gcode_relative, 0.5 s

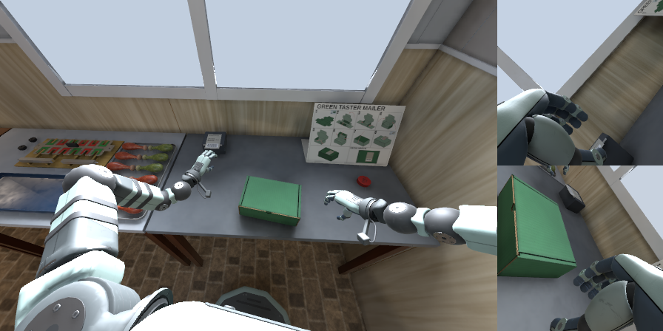R 456 -209 154, 12 10 -99, 75 65 15, 46, tips 13 9 104, 17 67 105, 3 69 105, -11 68 102. L 607 279 120, 76 -13 -64, -63 14 -77, 38, tips 13 -15 104, 18 -65 105, 4 -66 105, -11 -66 102. Base. Camera 131 16 697, 64 14 -76, 21 -98 0

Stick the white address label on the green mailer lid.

T1 G91 G1 X-15.5 Y-18.2 Z-1.7 A-0.7 B0.9 C-1.6 S30.0
T1 M100 (thumb) 0.0 5.6 0.0
T1 M100 (index) -0.1 -7.0 0.0
T1 M100 (middle) 0.0 -7.4 0.0
T1 M100 (ring) 0.0 -7.3 0.0
T2 G91 G1 X65.5 Y44.5 Z-20.4 A-3.9 B-11.9 C6.2 S39.2
T2 M100 (thumb) 0.0 1.4 0.1
T2 M100 (index) 0.0 -1.5 0.0
T2 M100 (middle) 0.0 0.9 0.0
